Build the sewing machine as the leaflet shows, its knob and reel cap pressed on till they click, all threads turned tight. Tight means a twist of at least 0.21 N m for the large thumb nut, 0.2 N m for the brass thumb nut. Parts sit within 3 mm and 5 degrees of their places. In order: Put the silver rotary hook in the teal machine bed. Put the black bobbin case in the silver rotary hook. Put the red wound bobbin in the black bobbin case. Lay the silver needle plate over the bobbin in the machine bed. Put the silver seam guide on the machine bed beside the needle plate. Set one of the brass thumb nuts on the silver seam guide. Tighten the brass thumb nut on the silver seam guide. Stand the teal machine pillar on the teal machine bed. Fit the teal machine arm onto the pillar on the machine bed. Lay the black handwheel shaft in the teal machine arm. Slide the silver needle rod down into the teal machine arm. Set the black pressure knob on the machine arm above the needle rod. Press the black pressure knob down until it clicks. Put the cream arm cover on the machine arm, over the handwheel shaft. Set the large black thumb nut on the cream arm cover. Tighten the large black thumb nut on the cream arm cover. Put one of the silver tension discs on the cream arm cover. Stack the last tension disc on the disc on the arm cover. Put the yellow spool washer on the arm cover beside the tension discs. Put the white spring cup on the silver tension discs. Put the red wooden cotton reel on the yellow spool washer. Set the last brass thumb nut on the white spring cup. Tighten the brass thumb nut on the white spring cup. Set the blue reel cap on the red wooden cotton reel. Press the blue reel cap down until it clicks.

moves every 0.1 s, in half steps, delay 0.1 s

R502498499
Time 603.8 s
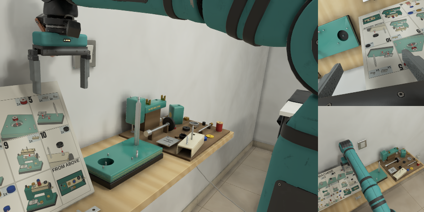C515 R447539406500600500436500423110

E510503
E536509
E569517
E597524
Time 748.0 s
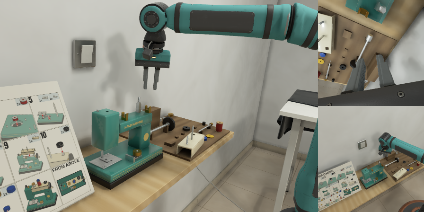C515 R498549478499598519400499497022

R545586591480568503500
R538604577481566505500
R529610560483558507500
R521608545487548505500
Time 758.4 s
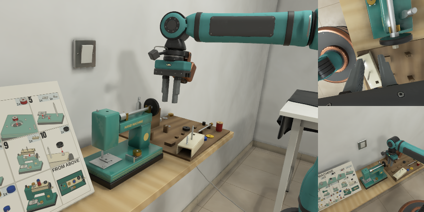C515 R515556461499599485417507555026

R590544603489500512500
R590544603489500512500
R591544605489500512500
R591546605489502512500
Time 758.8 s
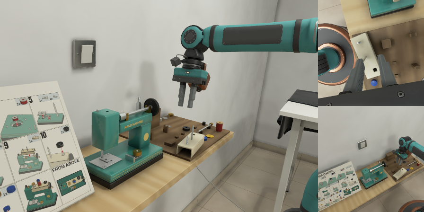C515 R532564480490597477417505555026

R591544605487502513500
R591546605487500513500
R590546606489500512500
R588546607488500510500
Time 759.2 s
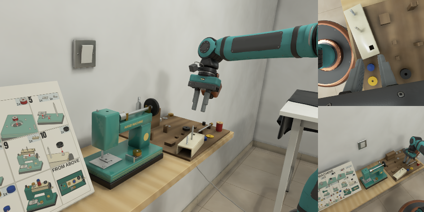C515 R546572497483594469417503555026

R585546607488500510500
R577548612488500510500
R568550618489500512500
R557550618489500509500
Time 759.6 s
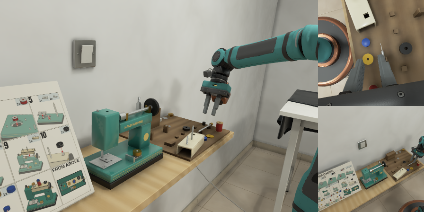C515 R558579513477590463417501555026

R544550614491500508500
R529542594
R517532573
R509518542
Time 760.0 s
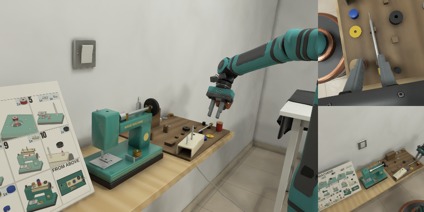C515 R566587531472587458417500555026

hold
hold
hold
hold
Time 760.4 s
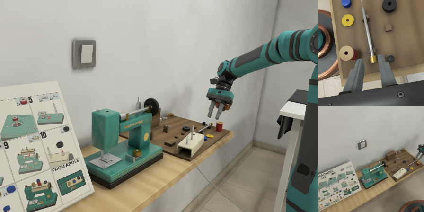C515 R567589537472586458417500555026

hold
hold
R497498495
hold
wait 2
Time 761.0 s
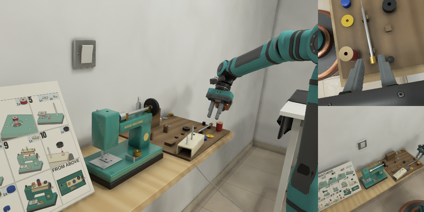C515 R566590537472587458417500555026

hold
R501508497
R499520498
R499534498
R499538498
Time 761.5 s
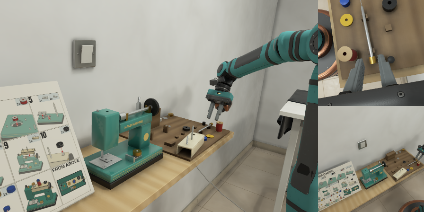C515 R566592537472587458417500555026

R501536497
R501528497
R501516497
hold
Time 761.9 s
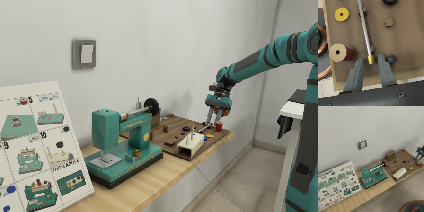C515 R566597537472587458417500555026

hold
hold
R501498497502500499481
hold
hold
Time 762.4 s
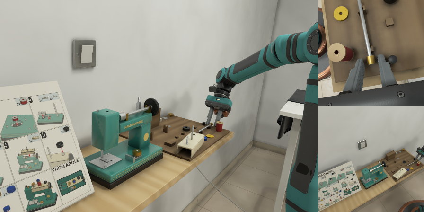C515 R566598537472587458417500555025

hold
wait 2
R501482497
R499464498
R497440495
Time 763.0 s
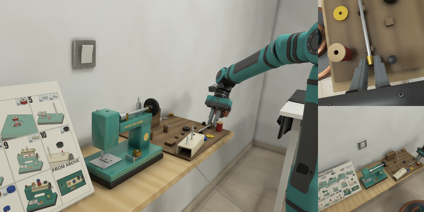C515 R566597537473587459417500555013

R492424488502496499500
R481408472508490494500
R468400451514480493500
R452400431523470488500
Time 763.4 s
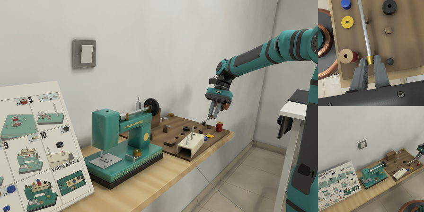C515 R565587535474588459416500554013

R443410420531462486500
R433420413537456485500
R431428409538454487500
R427434406539454491500
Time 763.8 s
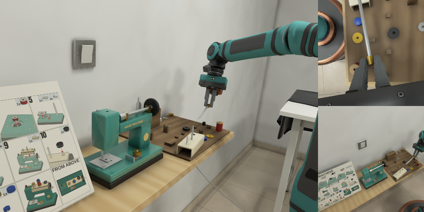C515 R555571522491596473406500533013

R425436406540454494500
R424436405542454496500
R423434406542454499500
R422434406542452502500
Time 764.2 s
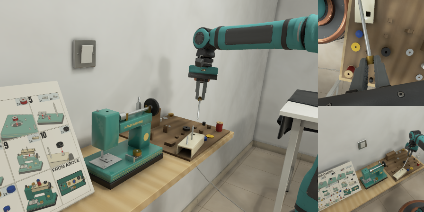C515 R544562509499600492401500511013

R420434407542452504500
R418434408542452507500
R417434407539454510500
R414432407538454512500
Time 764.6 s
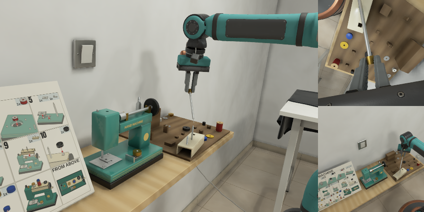C515 R531551494498599516401500484013

R414432404538452515500
R412432404538452518500
R411432402537452520500
R411430402536452523500
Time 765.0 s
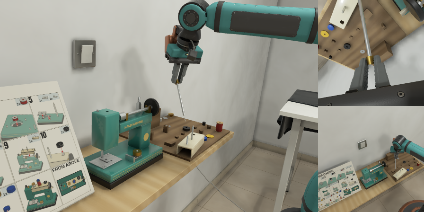C515 R515539477482591538411501455013

R408430400534452525500
R408430399532452527500
R408430398530452530500
R408432395528452532500
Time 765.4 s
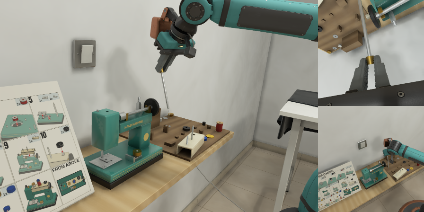C515 R502529463462580546423501436013

R407436392528452535500
R404446387524452535500
R403456386520454535500
R407468389515462528500
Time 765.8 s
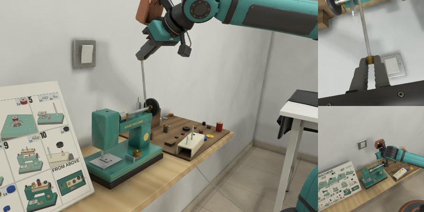C515 R485518443434562543445501416013

R416480397511472522500
R434492415505484513500
R450500435502492508500
R472502463500496504500
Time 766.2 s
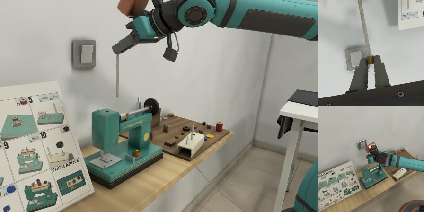C515 R473515429422551536458501409013

hold
hold
hold
hold
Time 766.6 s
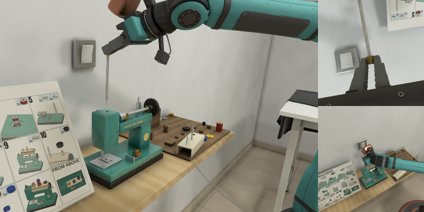C515 R469515424421550535459500409013

hold
hold
R505498502
hold
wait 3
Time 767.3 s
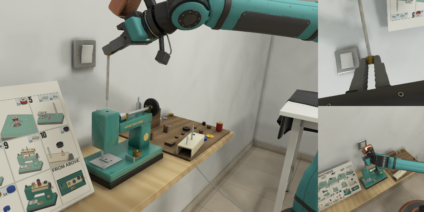C515 R469516424421550535459500409013

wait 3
R504502498498500496500
R504506498496500491500
R504512498496500491500
R503516501497500493500
R503518501
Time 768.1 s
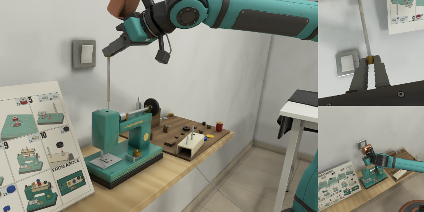C515 R469518424423554534459500409013

R503520501
R504526500
R504538500
R500556500
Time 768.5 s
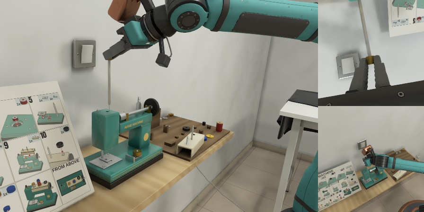C515 R470519424422553534460499409013

R496570500
R496576502
R498574501
R500568500
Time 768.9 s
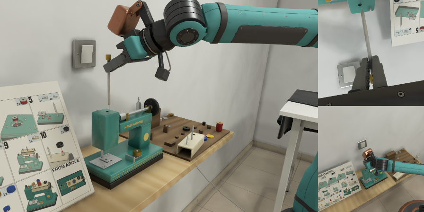C515 R469528424423554534460499409007

R502564499
R502564499500500496497
R502562499
R503558501
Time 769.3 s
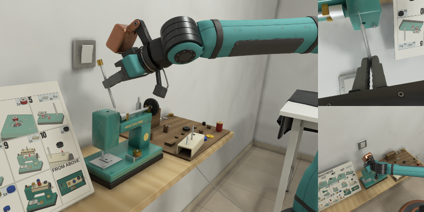C515 R469539424423555534460500409006

R504554500
R503556501
R502550499
R502542499501502502508
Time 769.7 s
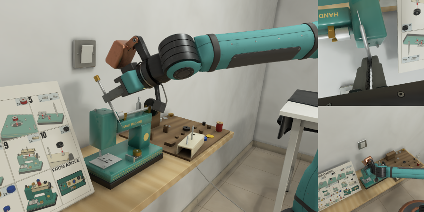C515 R469548424424556534460500409006

R502532499
R501522502
R501508502500500500500
hold
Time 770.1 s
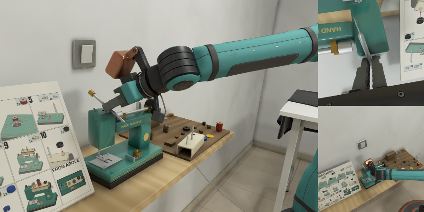C515 R469553424424555535459500409007

R502500499
hold
hold
hold
hold
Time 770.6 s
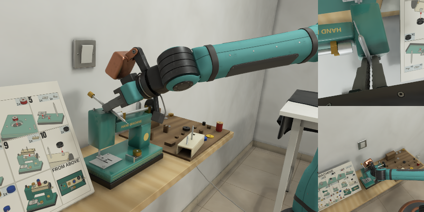C515 R469553424424555534459500409006

R503500501500500500514
hold
hold
hold
hold
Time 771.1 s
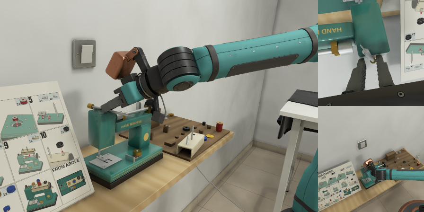C515 R469553424424555534459500409020

hold
hold
R502482499
R498464501499500498500
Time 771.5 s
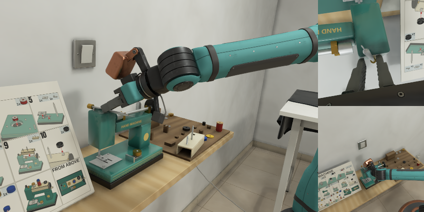C515 R469553424424555534459500409020

R485446507498500495500
R473442514494500487500
R470458516485502467500
R473478514476502447506
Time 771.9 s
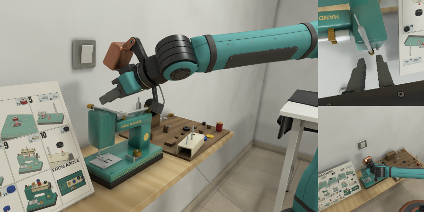C515 R467546426426559533459500409020

R480492509469502433500
R483500506464502427500
R486502502462502425500
R486500502462502425500
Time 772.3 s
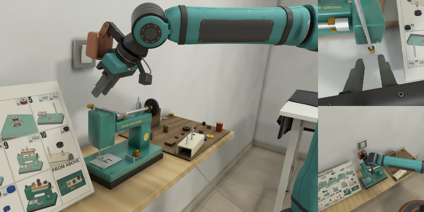C515 R463545428449583524457500410026

R488500503466502428500
R487500506468502433500
R481506511477502451500
R476510514486502471500
